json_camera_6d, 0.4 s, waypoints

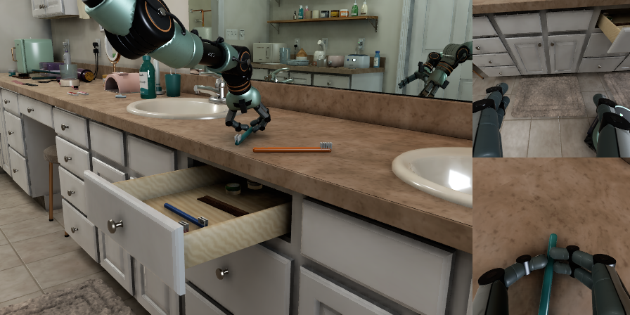R 43 -78 1240, 22 66 72, 97 -16 -15, 5, tips 0 -14 130, 12 6 130, -12 10 131. L -847 -43 1156, 60 49 63, 57 29 -77, 126, tips 0 75 145, 12 -74 147, -12 -74 147. Camera 407, 0 -97 -25
{"right": {"position": [0.043, -0.078, 1.240], "rotation": [-0.014, -0.732, 0.681, 0.975, -0.162, -0.153], "gripper": 0.005, "thumb": [0.000, -0.014, 0.130], "index": [0.012, 0.006, 0.130], "middle": [-0.012, 0.010, 0.131]}, "left": {"position": [-0.847, -0.043, 1.156], "rotation": [0.556, -0.825, 0.105, 0.571, 0.286, -0.770], "gripper": 0.126, "thumb": [0.000, 0.075, 0.145], "index": [0.012, -0.074, 0.147], "middle": [-0.012, -0.074, 0.147]}}

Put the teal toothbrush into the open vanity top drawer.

{"right": {"position": [-0.013, -0.088, 1.209], "rotation": [-0.175, -0.706, 0.686, 0.973, -0.230, 0.012], "gripper": 0.000, "thumb": [0.000, -0.011, 0.128], "index": [0.012, 0.005, 0.129], "middle": [-0.012, 0.005, 0.129]}, "left": {"position": [-0.847, -0.043, 1.154], "rotation": [0.555, -0.825, 0.105, 0.571, 0.287, -0.769], "gripper": 0.126, "thumb": [0.000, 0.075, 0.145], "index": [0.012, -0.074, 0.147], "middle": [-0.012, -0.074, 0.147]}}
